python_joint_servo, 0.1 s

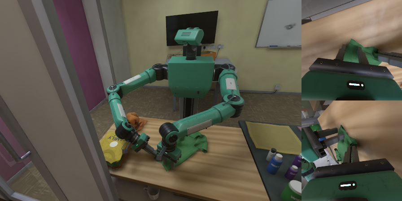R joints 77 44 -89 81 -50 55 -162, 670 -146 835, 0 77 -63, 0 -63 -77, 4. L joints 84 0 -89 53 -95 86 -152, 712 -56 825, 0 -1 -100, -43 -90 1, 39. Torso joints 541. Base. Camera 1183 34 1458, -83 -28 -48, -28 96 -7
right.servo_j([1.345, 0.764, -1.554, 1.413, -0.875, 0.964, -2.826])
right.gripper.move(0.004)
left.servo_j([1.466, -0.003, -1.562, 0.917, -1.659, 1.502, -2.661])
left.gripper.move(0.039)
torso.move(0.541)
base.move(0.000, 0.000, 0.000)

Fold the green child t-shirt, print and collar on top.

right.gripper.move(0.005)
left.servo_j([1.463, -0.004, -1.563, 0.913, -1.660, 1.499, -2.663])
